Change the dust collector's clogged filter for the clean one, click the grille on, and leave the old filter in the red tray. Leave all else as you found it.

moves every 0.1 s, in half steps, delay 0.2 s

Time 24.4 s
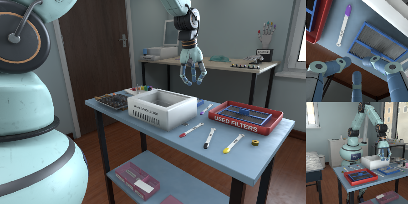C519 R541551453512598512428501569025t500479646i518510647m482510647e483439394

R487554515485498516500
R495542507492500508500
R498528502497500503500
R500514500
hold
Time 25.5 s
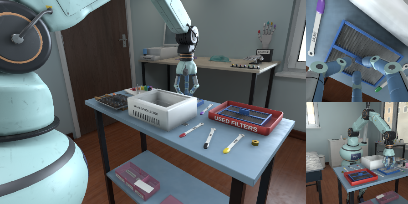C519 R536566457500600500427500568019t500482647i515509647m485509647e488454403

R500516500t500506500i495497500m505497500
R500510500t500505500i495497500m505497500
R500506500t500506500i495497500m505497500
Rt500501499i498499499m502499499
Rt500509495i489494493m511494493
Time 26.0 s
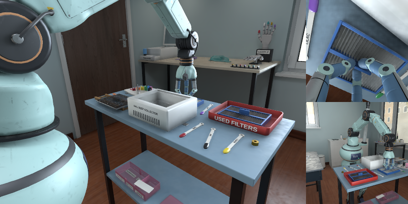C519 R536569457500600500427499568006t500489648i510505648m490505648e489456404

Rt500516490i479488485m520489485
Rt500522487i474485479m526485479
Rt500520488m525486480
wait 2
R500488500
R500472500
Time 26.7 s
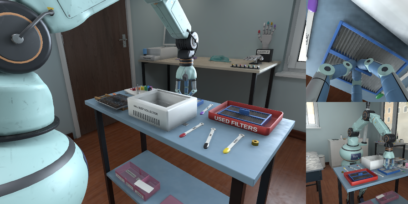C519 R536570457499600500427499568002t500491646i508504646m492504646e489457404

R500448500
R500430500
R500416500
R497412497
R488422482
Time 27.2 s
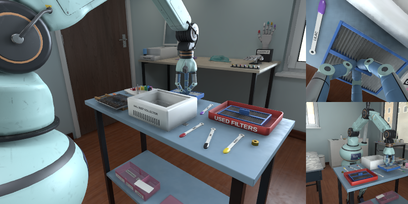C519 R536557457500600500427499568002t500491646i508504646m492504646e486448401

R474440465500502498500
R457464444501502496500
R441482427501504494500
R434494416503506493500
R434498416503506493500
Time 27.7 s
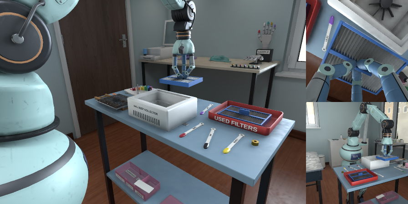C519 R529542448502600501428501569002t500491646i508504646m492504646e477431390

R439502419501504494500
R443506427501504496500i475487481m525487481
R452514439
R466522456500502498500
R483526479
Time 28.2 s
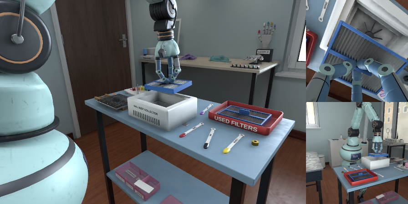C519 R513542427509600504431503573002t500491646i508504646m492504646e465418378

R495522495
R500514500
hold
hold
hold
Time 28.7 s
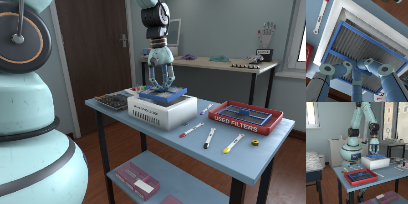C519 R509547423509600503432504573002t500491646i508504646m492504646e466419378

R500502500498500498500
R500506500497500497500
R500510500497500497500
R500510500
R498510500
